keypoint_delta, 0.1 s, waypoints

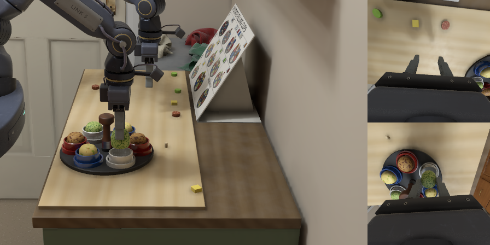R -132 576 1288, 0 100 0, 4 0 -100, 39. L -83 578 1662, -1 100 0, 4 0 -100, 49. Base. Camera 682, 1 39 92, 100 -3 0

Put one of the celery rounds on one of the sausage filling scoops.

R500499500501501496501501505 L536503567501499501501499501 B500500500
